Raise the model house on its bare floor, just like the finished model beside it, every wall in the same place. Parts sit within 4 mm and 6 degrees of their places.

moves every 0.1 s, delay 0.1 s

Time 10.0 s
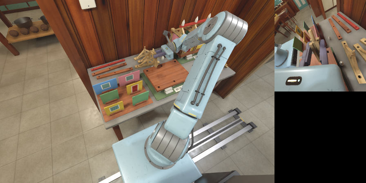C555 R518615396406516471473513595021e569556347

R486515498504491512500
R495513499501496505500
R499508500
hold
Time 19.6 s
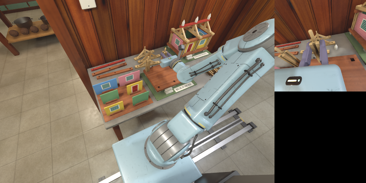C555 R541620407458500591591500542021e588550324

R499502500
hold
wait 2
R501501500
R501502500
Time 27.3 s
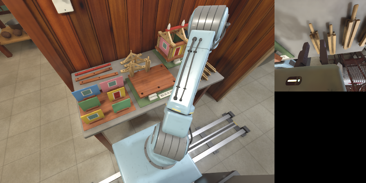C555 R596646399500600500591500541030e553548348

hold
hold
hold
R500509500
R500518500500500501500
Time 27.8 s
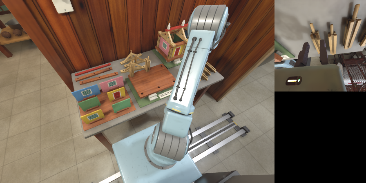C555 R595646399500600500591500541030e553548348

R500521500
R499517500501500500496
R498511499
R497504499500500500500
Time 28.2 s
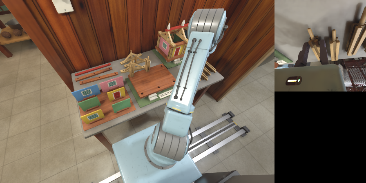C555 R595654399499600501591500541030e555552350

hold
hold
R500500500500500500474
hold
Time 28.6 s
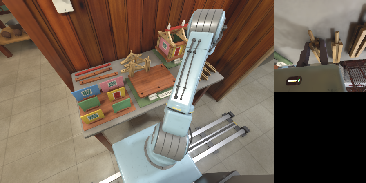C555 R594655399499600500591501541026e554552350

R500500500
hold
hold
hold
R500489500
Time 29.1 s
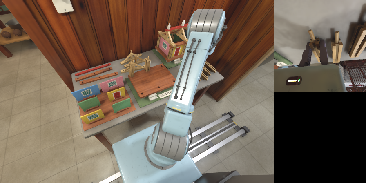C555 R594655399499600501591500541021e554552350

R498477500502500501500
R490466504510500505500
R481463508519500509500
R475461509526500512500
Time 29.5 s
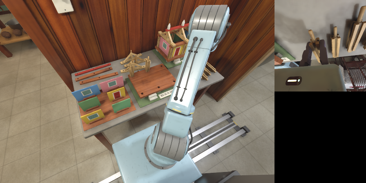C555 R593647400496600506591501541021e554546345

R473464508529499513500e522472451
R475469506528499513500e525479454
R477474503525500512500e524486461
R478478503523500511500e525492466
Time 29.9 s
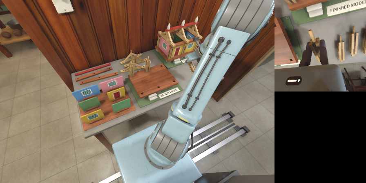C555 R582631403479587545591500542021e561534326

R479480501522500510500
R479482501521499510500
R477484501521499510500e526505478
R475486500521500510500e526508483
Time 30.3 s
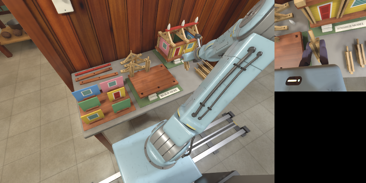C555 R572622404468564569591500542021e571532313

R475487500521500510500e519508492
R469488502522499510500e507507507
R461492504523499510500e503511520
R457496506523500510500e509518527
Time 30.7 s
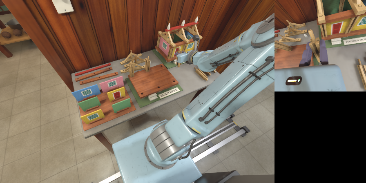C555 R560616404460534585590501543021e578535310

R458503507521501509500e516528533
R463509507516501507500e518533534
R478513504509500503500
R491513501
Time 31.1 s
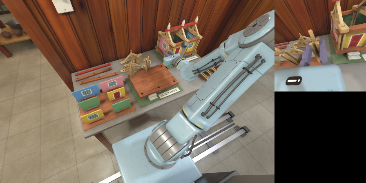C555 R543617407458503591591500542021e583545323

R498508499
R499503499
hold
hold
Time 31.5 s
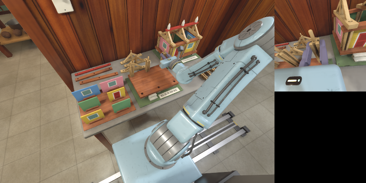C555 R540620407458500591591499542021e586550327

R500501501
R501502501
R500503501
R500503500
R500503500500500501500
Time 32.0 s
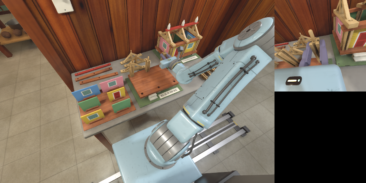C555 R541621407458500591591499542021e586551327

R500504500
R500506500
R500507500
R500507500
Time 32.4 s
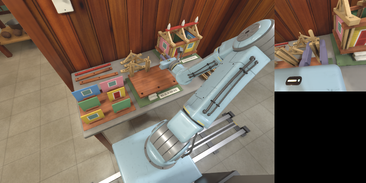C555 R540623407458500591591500542021e587553328

R500507500
hold
hold
hold
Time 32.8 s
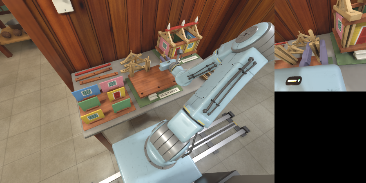C555 R541625407458499591591500542021e588555330

R500502500500500499510
R500502500500500499509
hold
hold
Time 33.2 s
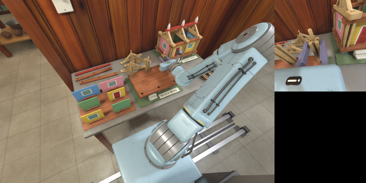C555 R541626407458499591591499542030e588555330

R500499500
R502499501
R505496496
R509492486
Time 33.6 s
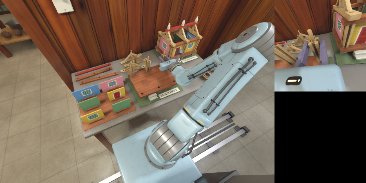C555 R541625407458500591591499542030e588555330

R516489483495500498500e497477475
R527490490486500494500e482462468
R534496497479499491500e472460470
R537503500476500489500e473469477
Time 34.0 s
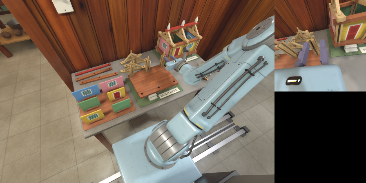C555 R550622402458515590590500543030e585545320

R537508502475501489500
R534509502477501490500
R531510501479501491500
R530510500481501491500e486495507
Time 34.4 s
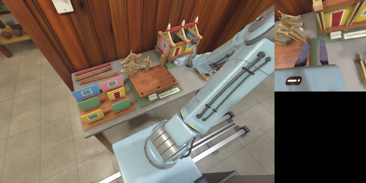C555 R566625403464551578591500542030e576535313

R529511500481501492500e479496516
R529512501480500492500e475498523
R529512500480500491500e475502527
R531513499479501491500e478506530
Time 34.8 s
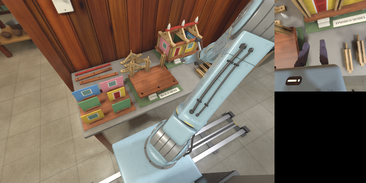C555 R579630403472575560591500542030e569534319

R532516499478501491500
R536518499476501490500
R538521498474501488500
R540523497473500487500
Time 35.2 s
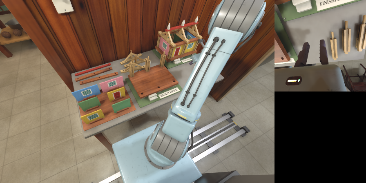C555 R594636402485594532591500541030e561539333

R536524498475500489500
R526523499482501493500
R513517499490501496500
R505508498
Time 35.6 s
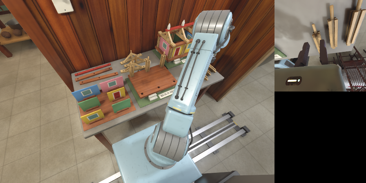C555 R607645402499600502591500541030e559552349

R500502499
hold
hold
hold
R499509500
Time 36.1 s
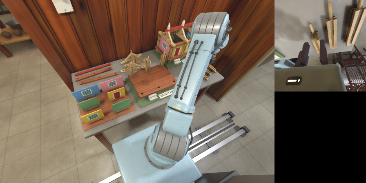C555 R608646401500600500592500540030e559554351

R499518500
R499521499
R499518499500499500496
R499510499
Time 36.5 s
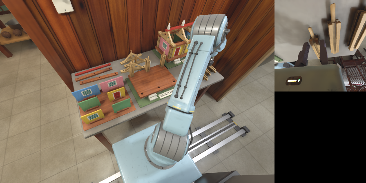C555 R607652401499600500592501540030e560557352

R498504499
R498500499
hold
hold
